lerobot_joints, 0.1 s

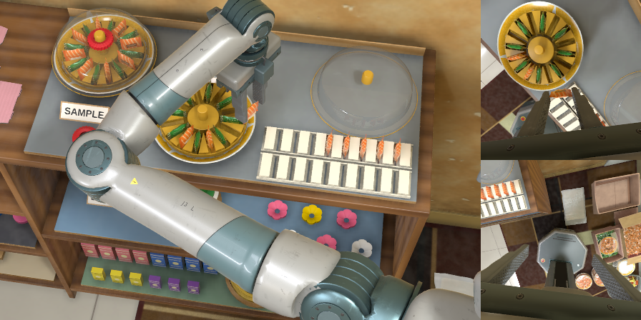R joints 114 5 -67 110 -59 103 -66, 356 65 1145, 0 0 -100, 0 -100 0, 128. L joints -28 88 44 113 95 -104 102, 414 575 954, 1 -1 -100, 98 -18 1, 44. Torso joints 609. Base. Camera -352 167 2213, 44 25 -86, 47 -88 -1
{"right_j1.pos": 113.7, "right_j2.pos": 5.0, "right_j3.pos": -67.4, "right_j4.pos": 110.3, "right_j5.pos": -58.6, "right_j6.pos": 102.7, "right_j7.pos": -66.3, "right_grip.pos": 100, "left_j1.pos": -28.3, "left_j2.pos": 88.1, "left_j3.pos": 43.8, "left_j4.pos": 112.9, "left_j5.pos": 94.7, "left_j6.pos": -103.9, "left_j7.pos": 102.1, "left_grip.pos": 34, "t1.pos": 608.7, "forward.pos": 0.0, "left.pos": 0.0, "turn_left.pos": 0.0}

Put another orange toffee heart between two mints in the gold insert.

{"right_j1.pos": 113.7, "right_j2.pos": 5.0, "right_j3.pos": -67.5, "right_j4.pos": 110.4, "right_j5.pos": -58.6, "right_j6.pos": 102.7, "right_j7.pos": -66.3, "right_grip.pos": 100, "left_j1.pos": -30.2, "left_j2.pos": 81.8, "left_j3.pos": 51.4, "left_j4.pos": 105.9, "left_j5.pos": 88.5, "left_j6.pos": -112.0, "left_j7.pos": 70.7, "left_grip.pos": 32, "t1.pos": 608.9, "forward.pos": 0.0, "left.pos": -0.1, "turn_left.pos": 0.0}
